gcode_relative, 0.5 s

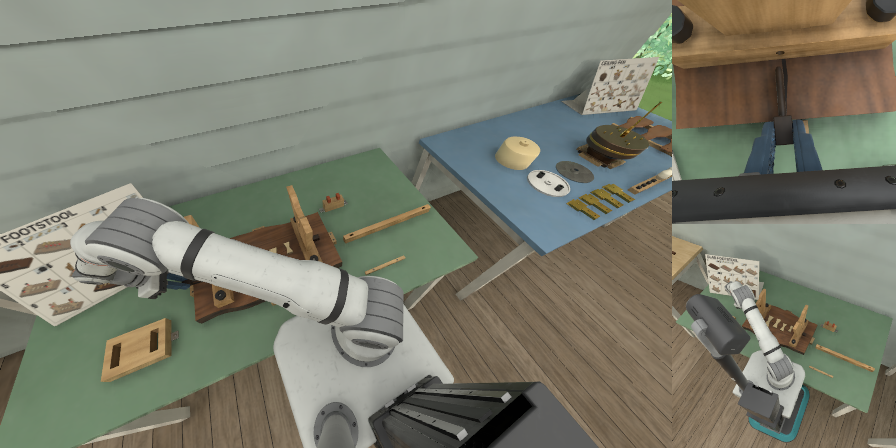R 462 433 66, -2 -42 -91, -100 7 -1, 17. Base. Camera -11 117 777, 52 -27 -81, -46 -89 0

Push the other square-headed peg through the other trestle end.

G91 G1 X-3.9 Y-21.4 Z-0.4 A0.3 B0.4 C-0.5 S0.0
